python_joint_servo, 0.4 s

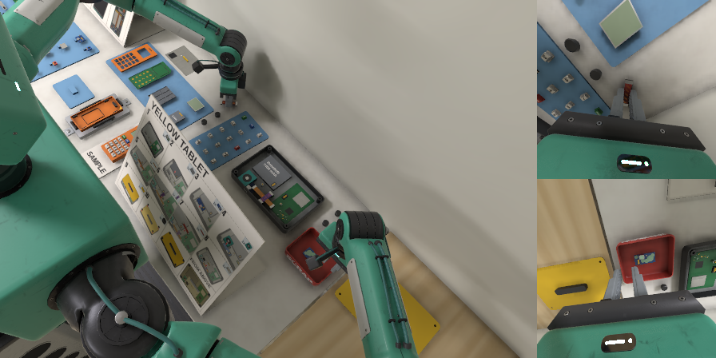R joints 89 70 -103 119 84 -79 50, 477 -354 80, -1 0 -100, 0 100 0, 20. L joints 89 37 -110 91 89 -69 9, 623 209 18, -1 0 -100, 70 71 -1, 11. Torso joints 614. Base. Camera 114 -391 948, 40 30 -87, 74 -66 11
right.servo_j([1.561, 1.216, -1.797, 2.077, 1.458, -1.371, 0.877])
right.gripper.move(0.020)
left.servo_j([1.547, 0.650, -1.916, 1.581, 1.550, -1.211, 0.158])
left.gripper.move(0.011)
torso.move(0.614)
base.move(0.000, 0.000, 0.000)

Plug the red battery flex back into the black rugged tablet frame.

right.servo_j([1.559, 1.215, -1.798, 2.075, 1.457, -1.368, 0.876])
left.servo_j([1.610, 0.608, -1.888, 1.639, 1.588, -1.275, 0.151])
left.gripper.move(0.000)
